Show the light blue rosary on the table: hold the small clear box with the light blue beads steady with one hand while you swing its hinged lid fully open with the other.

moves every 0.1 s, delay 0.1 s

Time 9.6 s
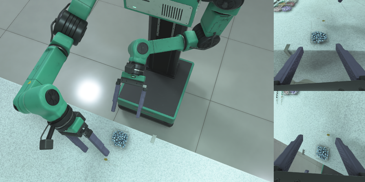C566 R468679276542581460418553522080e448649370 L489697312477547415404500526080e569686389

L501499500500500500500
hold
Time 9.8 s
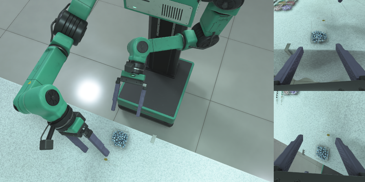C566 R468679276542581460418553522080e448649370 L489697312477547415403500526080e568686389

hold
hold
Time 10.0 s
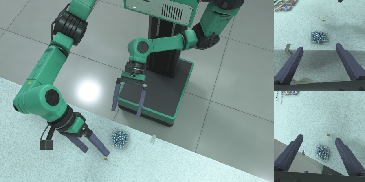C566 R468679275542581460418553522080e448649370 L489697312477547415404500526080e568686389

hold
hold
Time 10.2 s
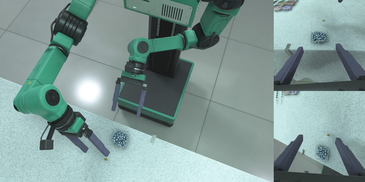C566 R468679276542581460418553522080e448649370 L489697312477547415404500526080e568686389

hold
hold
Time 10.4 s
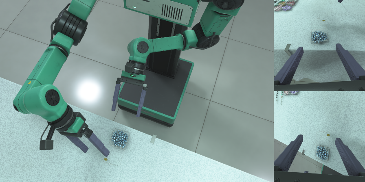C566 R468679276542581460418553522080e448649370 L489697312477547415404500526080e568686389

hold
hold
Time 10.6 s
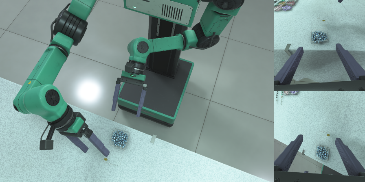C566 R468679276542581460418553522080e448649370 L489697312477547415404500526080e568686389

hold
hold
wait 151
done
